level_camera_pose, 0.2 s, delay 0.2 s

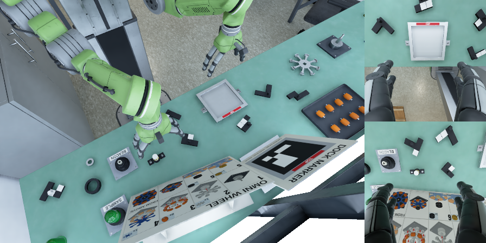R -102 585 218, 0 100 0, 88 0 48, 126, tips 18 -74 147, 18 74 147, -18 74 147, -18 -74 147. L 132 586 532, 0 100 0, -88 0 -48, 126, tips 18 74 147, 18 -74 147, -18 -74 147, -18 74 147. Base. Camera 1589, -4 90 43, 100 5 0
R475646304500600500588500548126t500500500i500500500m500500500r500500500 L533647383500600500412500452126t500500500i500500500m500500500r500500500 B500500500

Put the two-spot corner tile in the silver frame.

R474646304 L533646383 B509577501
